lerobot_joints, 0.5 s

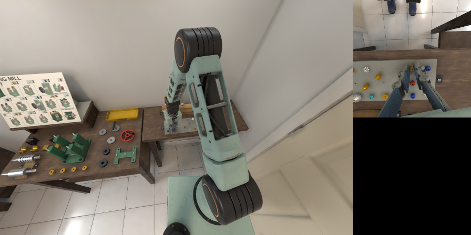R joints -16 45 4 113 -7 22 5, 449 149 21, 0 0 -100, -34 94 0, 15. Torso joints 415. Base. Camera -6 133 735, 62 -1 -79, -2 -100 0
{"j1.pos": -16.5, "j2.pos": 45.0, "j3.pos": 3.6, "j4.pos": 112.5, "j5.pos": -6.6, "j6.pos": 22.5, "j7.pos": 5.4, "grip.pos": 11, "t1.pos": 414.9, "forward.pos": 0.0, "left.pos": 0.0, "turn_left.pos": 0.0}

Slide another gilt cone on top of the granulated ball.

{"j1.pos": -15.5, "j2.pos": 41.7, "j3.pos": 4.2, "j4.pos": 112.8, "j5.pos": -6.3, "j6.pos": 25.4, "j7.pos": 4.7, "grip.pos": 8, "t1.pos": 414.8, "forward.pos": 0.2, "left.pos": 0.0, "turn_left.pos": 0.0}
